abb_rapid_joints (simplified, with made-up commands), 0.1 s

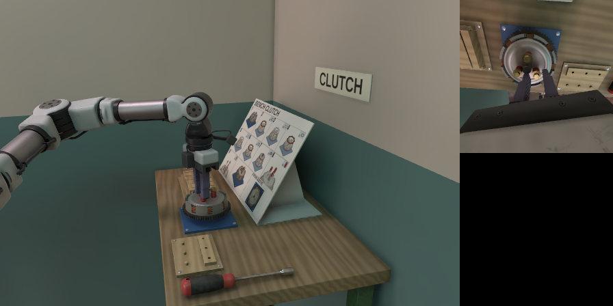R joints -56 104 84 99 75 93 -41, 745 43 91, 0 0 -100, -5 -100 0, 25. Torso joints 570. Base. Camera 345 -682 464, 53 79 -31, 82 -57 -2
MoveAbsJ [-56.0,104.5,84.1,98.9,74.8,93.4,-41.1], v10, fine, tool0;
g_MoveTo 24.8;
Set_torso [569.7];
Set_base [0.0,0.0,0.0];

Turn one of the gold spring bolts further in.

MoveAbsJ [-53.7,106.2,84.8,93.6,73.4,94.0,-49.2], v300, fine, tool0;
Set_base [0.2,-0.1,0.0];
